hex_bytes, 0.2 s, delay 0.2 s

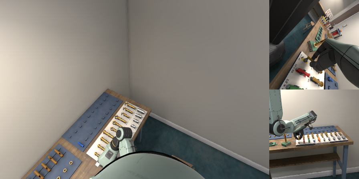R -170 891 180, -28 95 12, -54 -5 -84, 0, tips 20 42 148, 22 67 150, 8 53 78, -14 51 69. Base. Camera 951, 0 76 65, 100 0 0

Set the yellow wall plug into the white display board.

8297FD87E80E7FE82CFF2800800800800800800800800800800800800800800800
